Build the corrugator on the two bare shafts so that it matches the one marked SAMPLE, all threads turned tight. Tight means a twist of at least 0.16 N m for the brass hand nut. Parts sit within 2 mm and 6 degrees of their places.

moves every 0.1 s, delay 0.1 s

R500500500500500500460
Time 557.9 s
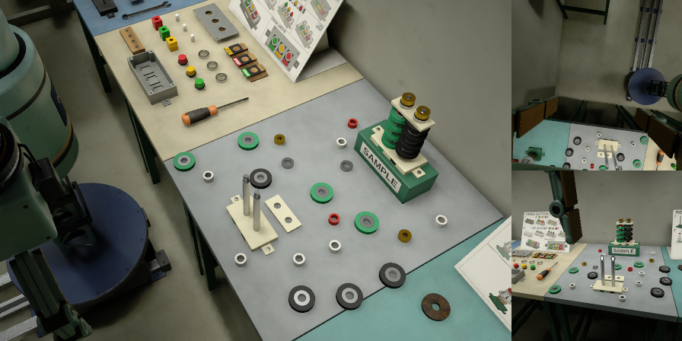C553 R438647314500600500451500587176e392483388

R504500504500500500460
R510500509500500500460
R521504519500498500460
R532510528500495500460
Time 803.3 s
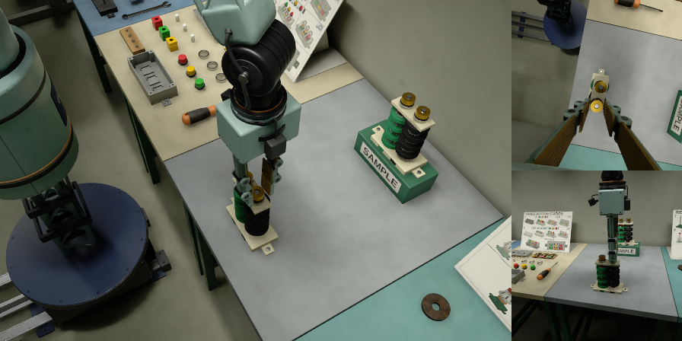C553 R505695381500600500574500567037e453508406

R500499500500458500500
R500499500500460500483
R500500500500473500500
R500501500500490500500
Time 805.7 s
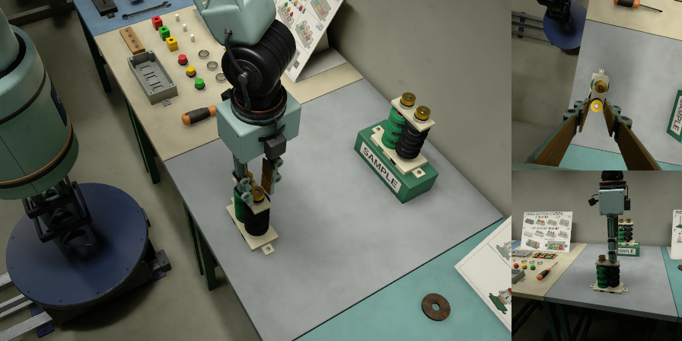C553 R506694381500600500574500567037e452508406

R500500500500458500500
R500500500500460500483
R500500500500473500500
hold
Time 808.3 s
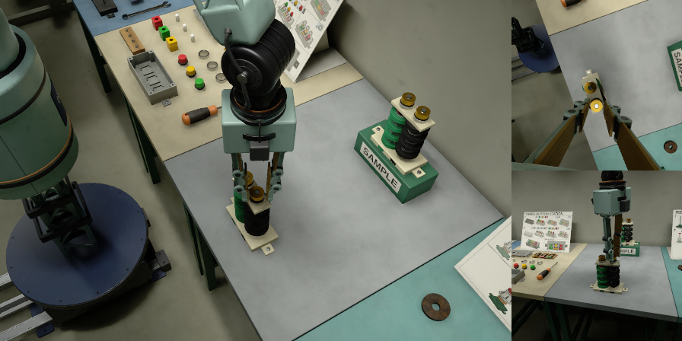C553 R505695381500600500598500519037e452507406

R500500500500457500500
R500500500500457500500
R500500500500458500500
R500500500500458500500
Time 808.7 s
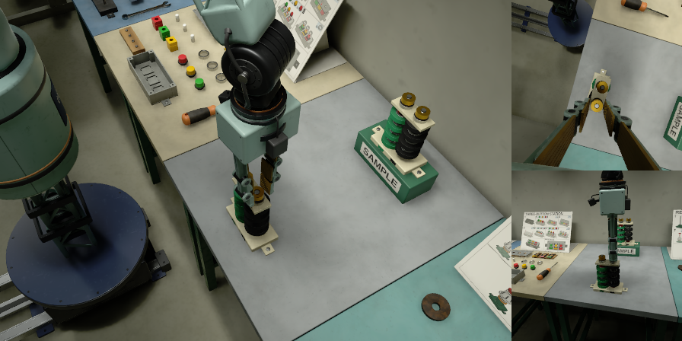C553 R505695381500600500569500572037e452508406

R500500500500460500483
R500500500500473500500
hold
R500500500500513500500
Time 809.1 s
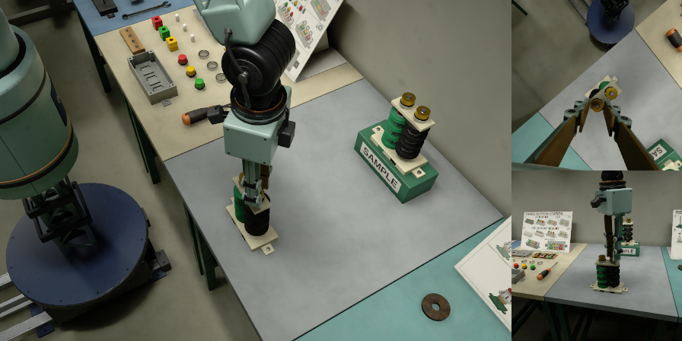C553 R506695382500600500529500596030e452508406

R500500500500532500500
R500500500500542500500
R500500500500544500500
R500500500500543500500
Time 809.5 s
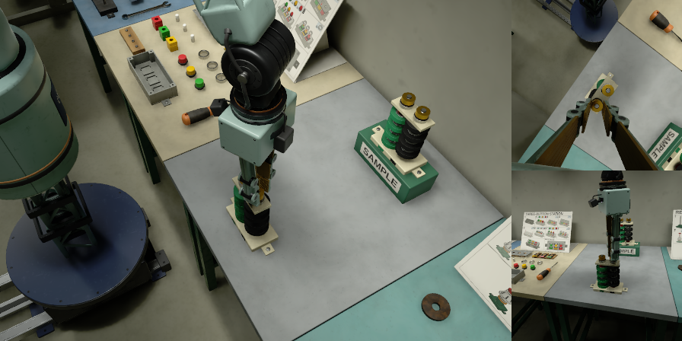C553 R505695381500600500567500574029e452507406

R500500500500542500500
R500500500500542500500
R500500500500543500500
R500500500500543500500
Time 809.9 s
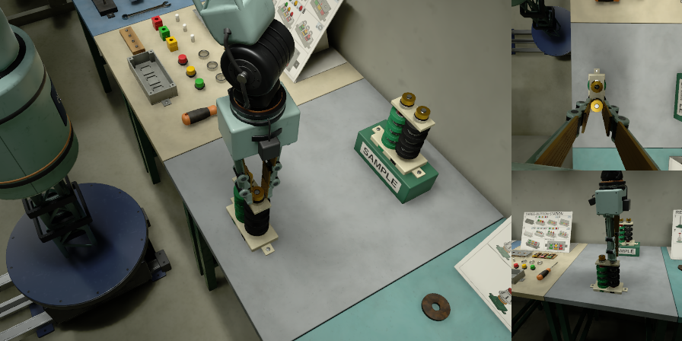C553 R505695381500600500598500522029e452507406

R501500500500540500510
R501500500501527500508
R501500500501510500500
R500500500500487500500
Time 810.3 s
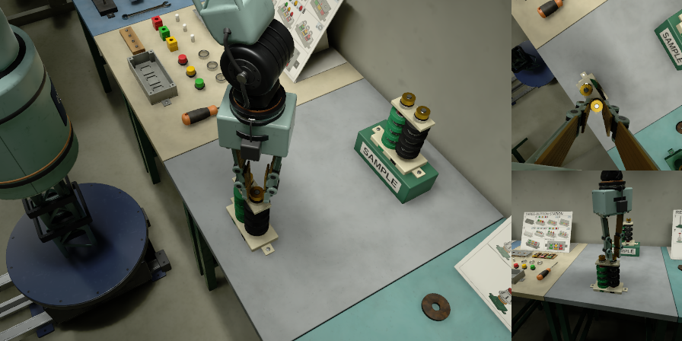C553 R506695381500600500597500475039e452508406

R500500500500468500500
R500500500500458500500
R500500500500457500500
R500500501500457500500
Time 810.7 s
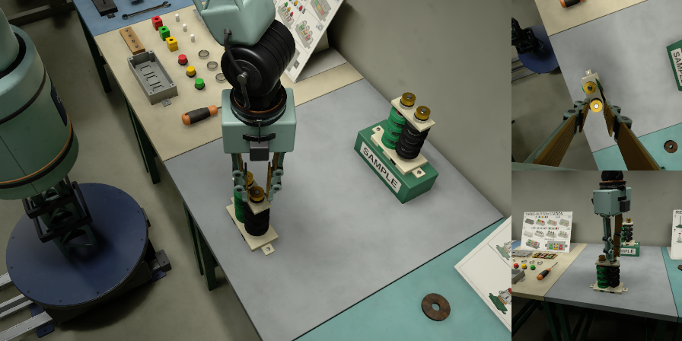C553 R506695381500600501598500519037e452508406

R500500500500457500500
R500500500500458500500
R500500500500458500500
R500499500500458500500
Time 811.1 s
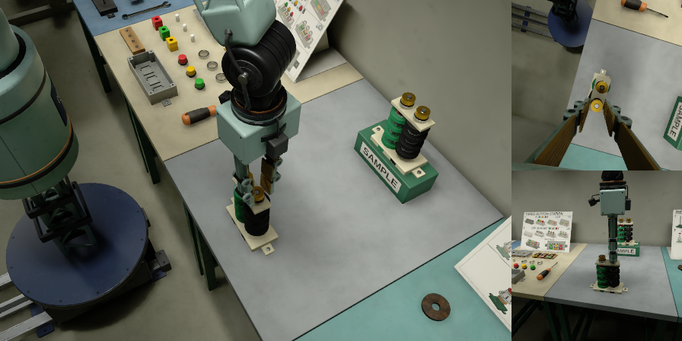C553 R505695381500600501569500572037e452508406

R500500500500460500483
R500500500500472500500
R500500500500489500500
R500500500500514500500
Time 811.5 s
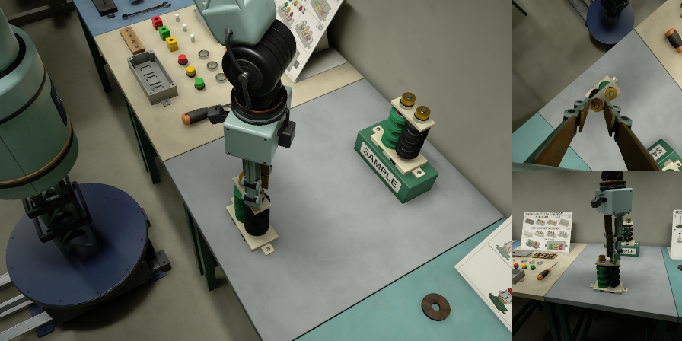C553 R506695381500600500528500596032e453508406

R500500500500532500500
R500500500499541500500
R500500500500543500500
R500500500500543500500
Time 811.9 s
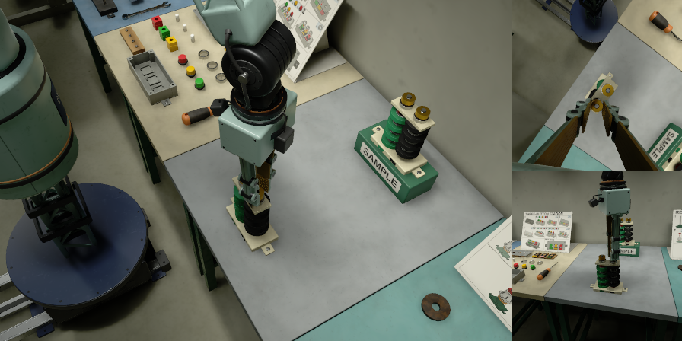C553 R505695381500600500567500575029e452508406

R500500500500543500500
R500500500500543500500
R500500500500542500500
R500500500501542500500
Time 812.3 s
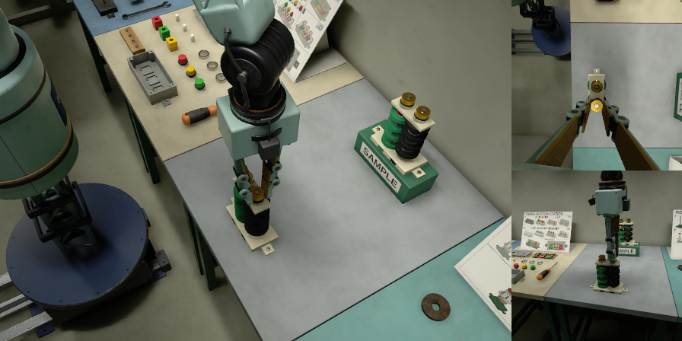C553 R505695381500600500598500522029e452507406

R501500500500540500510
R501500500500528500508
R501500501500513500500
R499500500500504500500
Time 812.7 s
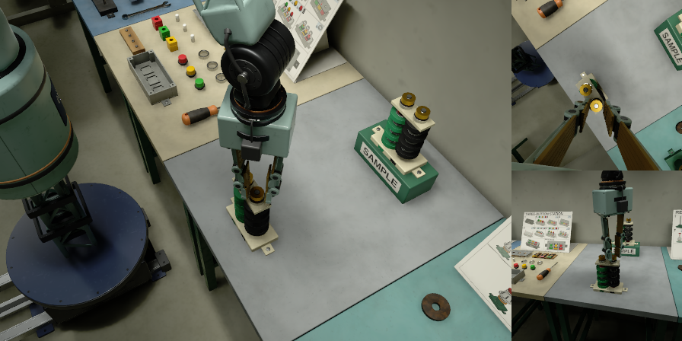C553 R506695381500600500597500475039e452508406

hold
R500500500
hold
hold
hold
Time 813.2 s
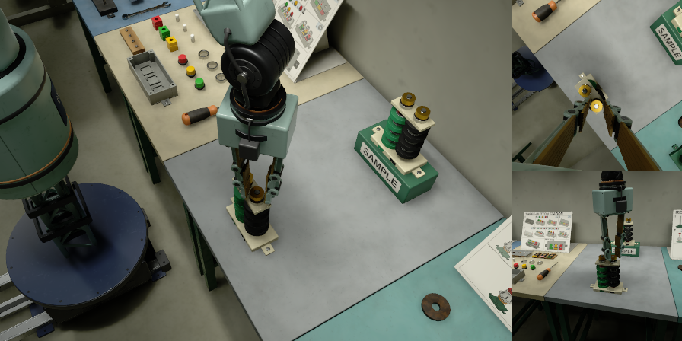C553 R505695382500600500596500473037e452507406

R500500500500483500500
R500500500500466500500
R500500500500457500500
R500500500500457500500
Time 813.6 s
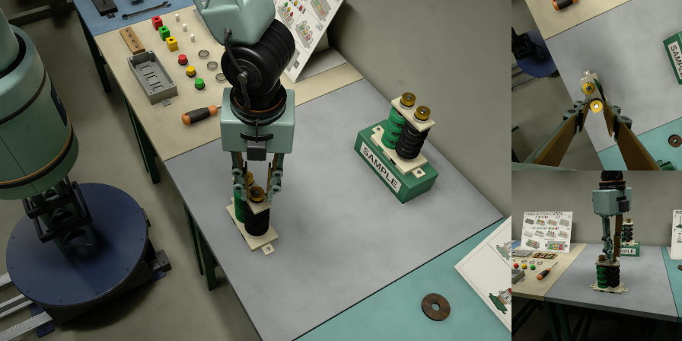C553 R505695382500600500599500511037e452508406

R500500500500457500500
R500500500500457500500
R500500500500458500500
R500500500500458500500
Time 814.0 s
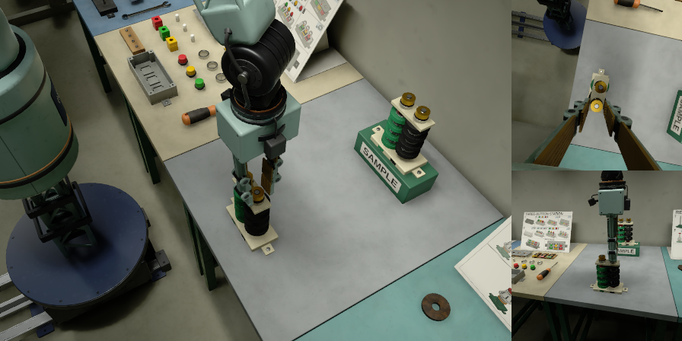C553 R505695382500600500574500567037e452508406

R500500500500458500500
R500500500500460500483
R500500500500473500500
hold
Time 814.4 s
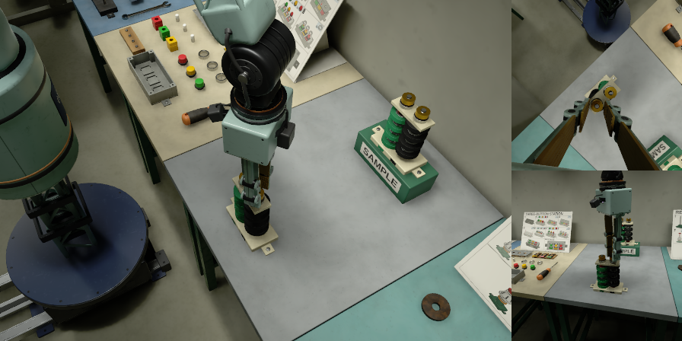C553 R505695381500600500530500595033e452508406

R500500500500513500500
R500500500500532500500
R500500500500542500500
R500500500500543500500
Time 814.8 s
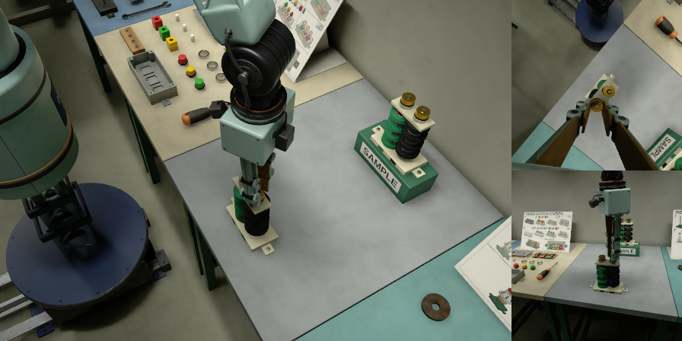C553 R505695382500600500561500579028e452508406

R500500500500543500500
R500500500500543500500
R500500500500542500500
R500500500500542500500
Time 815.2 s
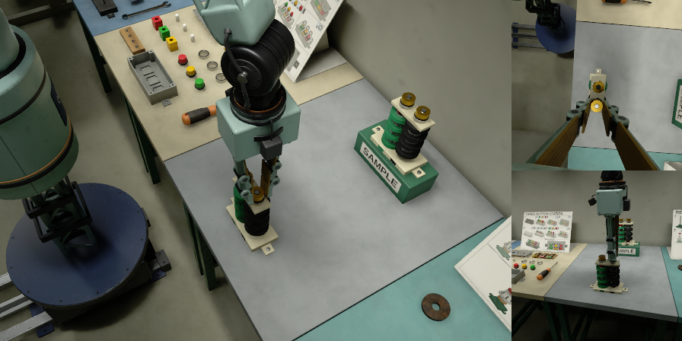C553 R505695381500600500596500529028e452508406

R500500500500542500500
R501500500500540500510
R501500500500528500508
R501500500500511500500
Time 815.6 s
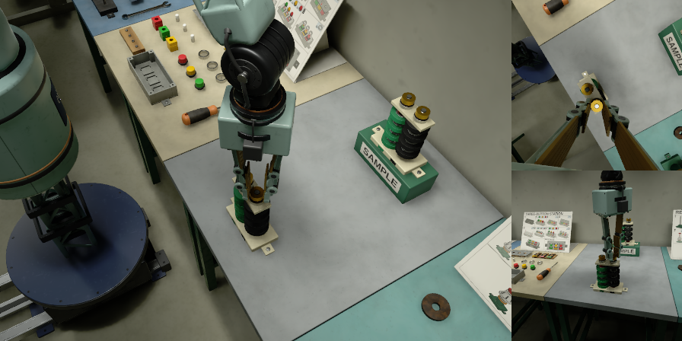C553 R505695381500600500597500476032e452508406

R500500500501487500500
R500500500500468500500
R500500500500458500500
R500499501500456500500
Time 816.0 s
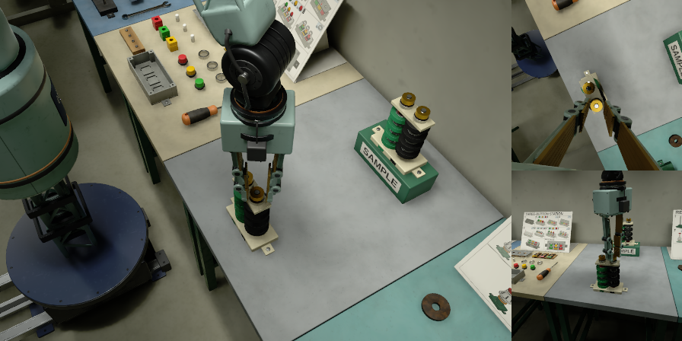C553 R505695382500600500599500511037e453508406

R500499500500457500500
R500500500500458500500
R500500500500458500500
R500500500500458500500
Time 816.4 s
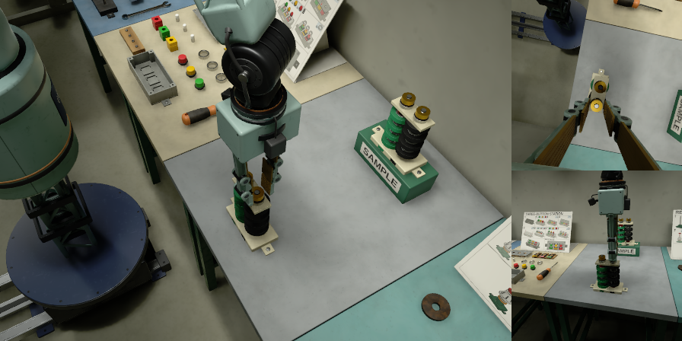C553 R506695381500600500575500567037e452508406

R500500500500457500500
R500500500500460500483
R500500500500473500500
R500500500500490500500
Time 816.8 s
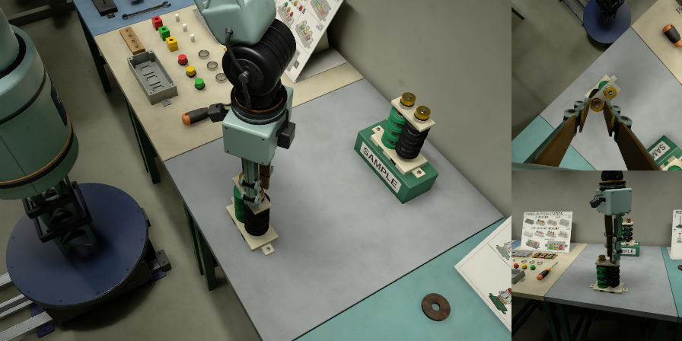C553 R505694381500600500530500595033e452507406

R500500500500513500500
R500500500500532500500
R500500500500542500500
R500500500500543500500
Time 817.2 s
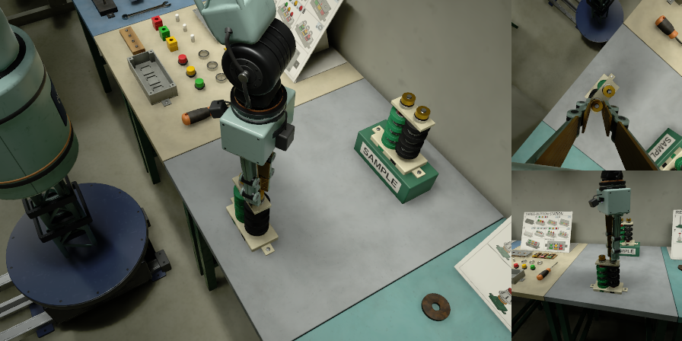C553 R505694382500600500561500579028e452507406

R500500500500543500500
R500500500500542500500
R500500500500543500500
R500500500500543500500
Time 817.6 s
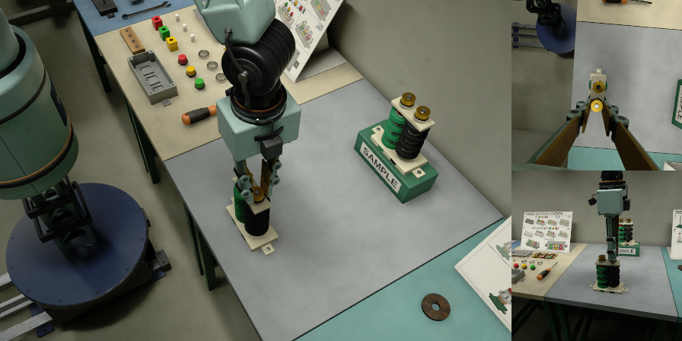C553 R505695381500600500596500529028e452507406

R500500500500542500500
R501500500501539500510
R501500500500527500509
R501500500500513500500
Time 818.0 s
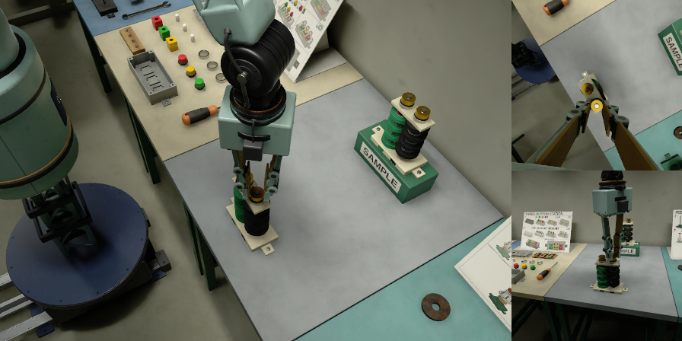C553 R505695381500600500597500477036e452508406

R500500501500504500500
hold
hold
hold
hold
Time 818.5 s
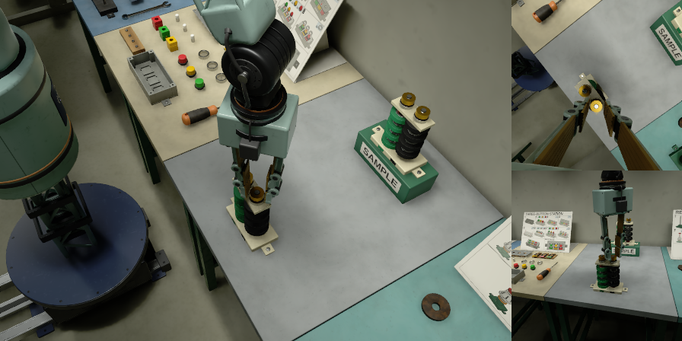C553 R505695382500600500596500473037e452507406

R500500500500483500500
R500500500500466500500
R500500500500458500500
R500500500500457500500
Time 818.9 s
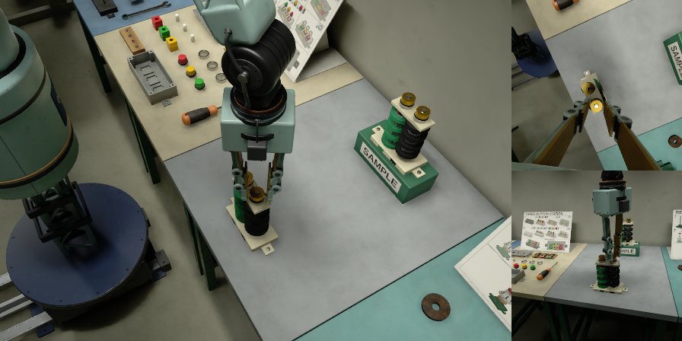C553 R505695382500600500599500511037e452508406

R500500500500457500500
R500500500500457500500
R500500500500458500500
R500500500500458500500
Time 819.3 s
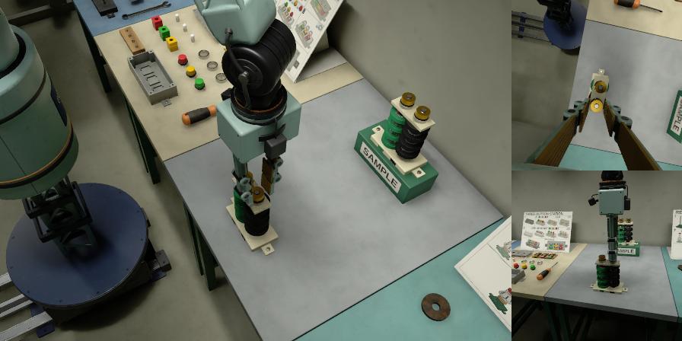C553 R505695382500600500574500567037e452508406

R500500500500458500500
R500500500500460500483
R500500500500473500500
hold
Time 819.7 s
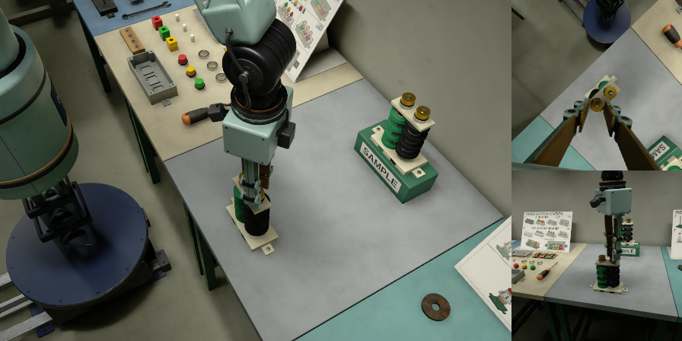C553 R505695382500600500530500595037e453508406

R500500500500513500500
R500500500500532500500
R500500499501542499500
R500500500500543500500
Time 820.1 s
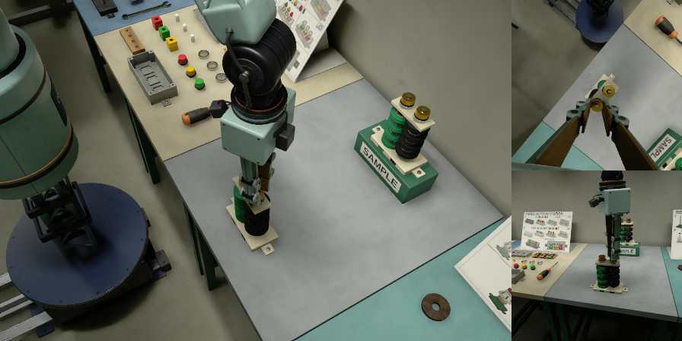C553 R505695382500600500561500579029e452508406

R500500500500543500500
R500500500500542500500
R500500500500542500500
R500500500500542500500
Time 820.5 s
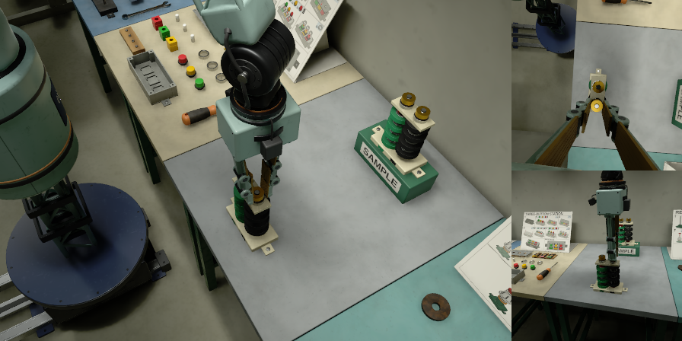C553 R505695381500600500596500530029e452508406

R500500500500543500500
R501500500501540500510
R501500500500527500508
hold
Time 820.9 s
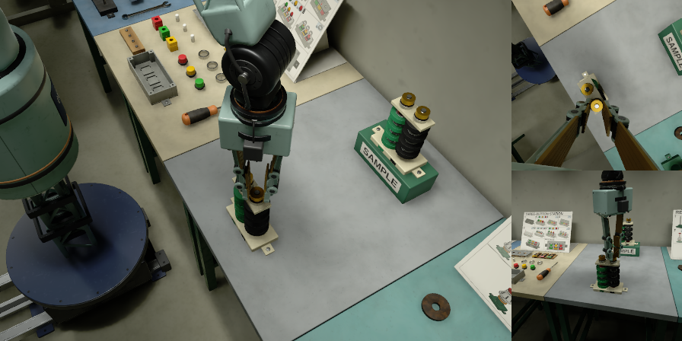C553 R505695381500600501597500477029e452508406

R501500500500487500500
R501500500500468500500
R501500500500458499500
R500500500500456499500
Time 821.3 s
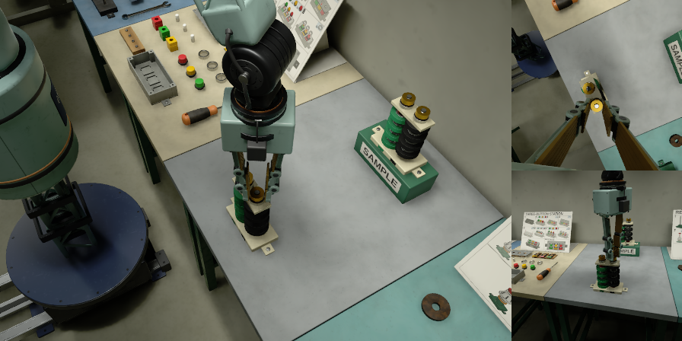C553 R506695382500600500599500510037e453508406

R500500500500456500500
R500500500500457500500
R500500500500458500500
R499500500500458500500
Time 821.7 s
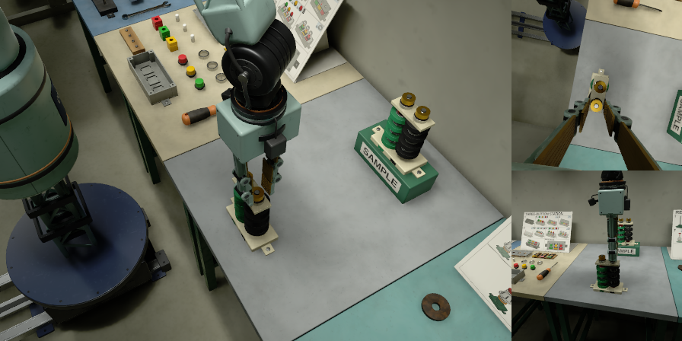C553 R505695381500600500575500567037e452508406

R500500500500457500500
R500500500500460500483
R500500500500473500500
R500500500500490500500
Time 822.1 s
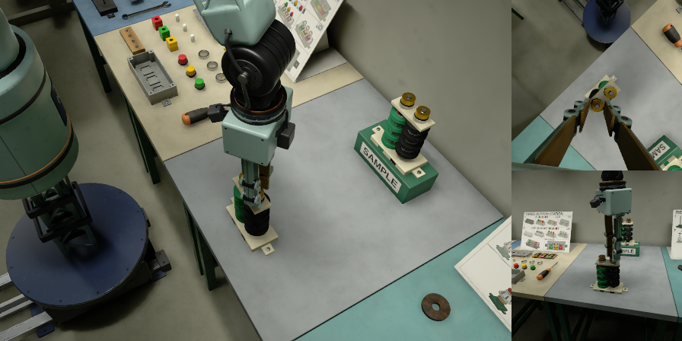C553 R505695381500600500530500595036e452508406

R500500500500513500500
R500500500500532500500
R500500500500541500500
R500500500500543500500
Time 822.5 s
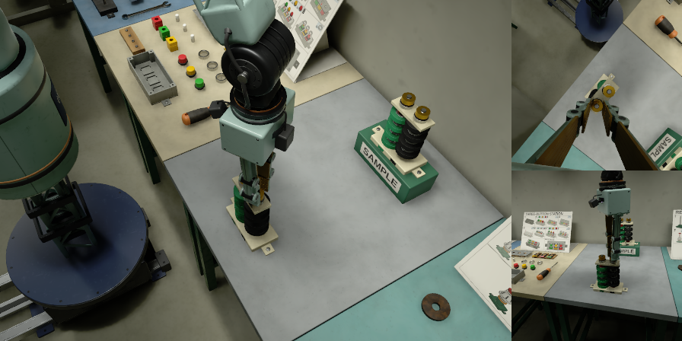C553 R505695382500600500561500579029e452508406

R500500500500543500500
R500500500500543500500
R500500500500542500500
R500500500500542500500
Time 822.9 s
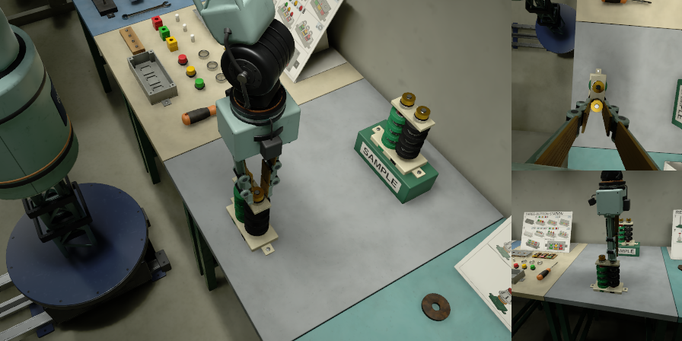C553 R505695382500600500596500529029e452507406

R501500500500542500500
R501500500500540500510
R501500500500528500508
R501500500500513500500
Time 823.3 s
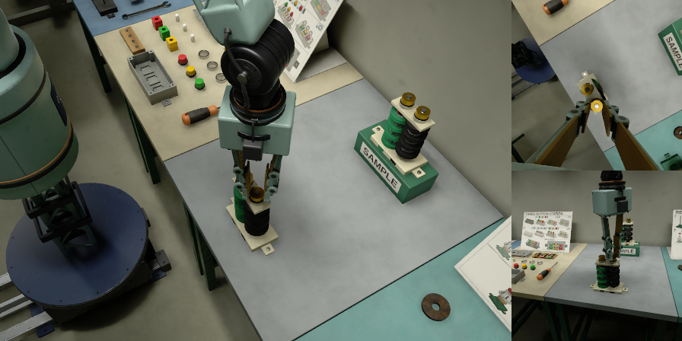C553 R505695381500600500597500476039e452507406

R500500500501504500500
hold
hold
hold
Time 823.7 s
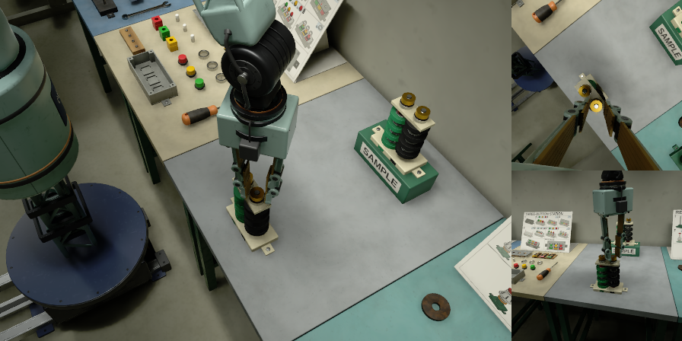C553 R506695382500600501596500473037e452508406

hold
hold
R500500500500483500500
R500500500500465500500
R500500500500457500500
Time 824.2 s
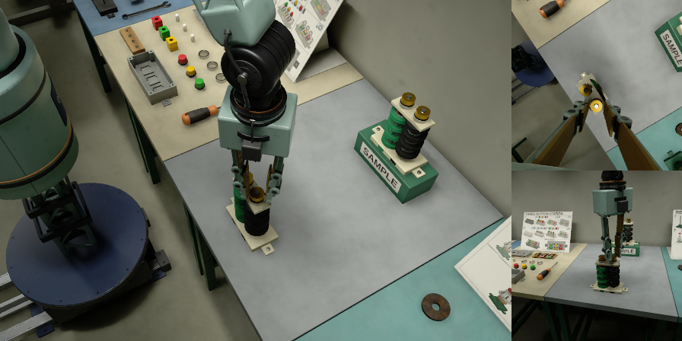C553 R506695381500600501600500496037e452508406

R500500500500457500500
R500500500500458500500
R500500500500458500500
R500499500500458499500
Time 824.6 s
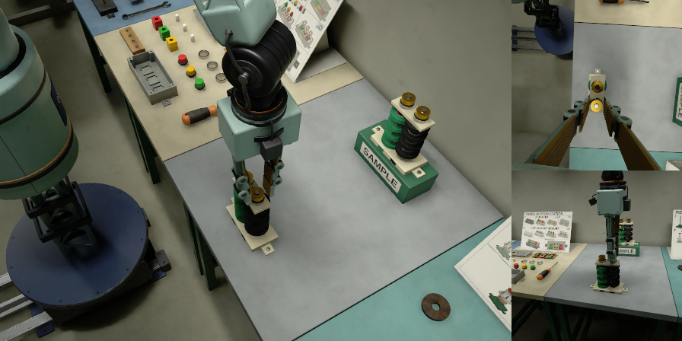C553 R505695381500600501584500555037e453508406

R500500500500458499500
R499500500500458500500
R500500500500460500483
R500500500500472500500
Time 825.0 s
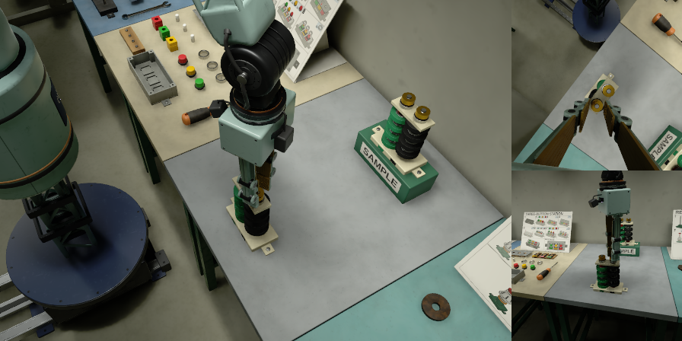C553 R505695382500600501538499592035e452508406

R500500500500489500500
R500500500500513500500
R500500500500532500500
R500500500500542500500
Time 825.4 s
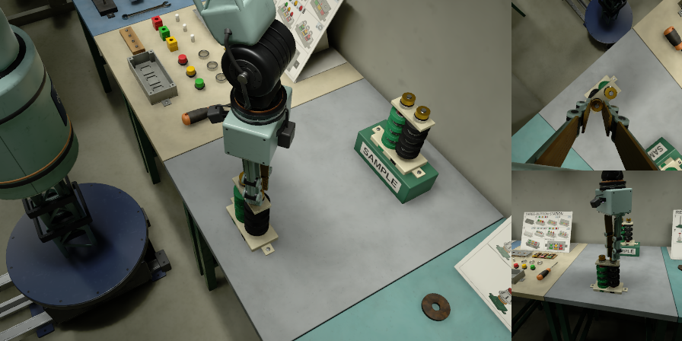C553 R505695382500600501548499588028e452507406

R500500500500543500500
R500500500500543500500
R500500500500543501500
R500500500500543501500
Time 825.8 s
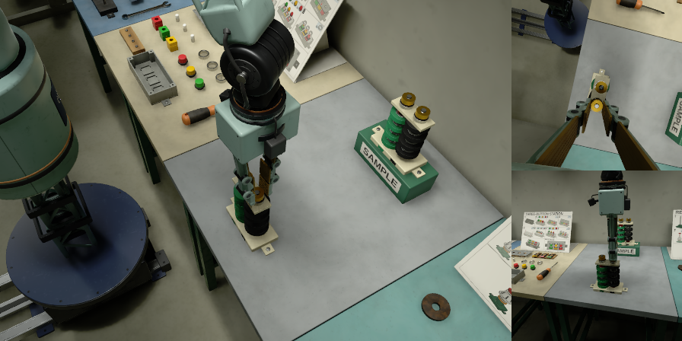C553 R505695381500600500590500543028e452507406

R500500500500542500500
R500500500500542500500
R501500500500540500510
R501500500500527500509
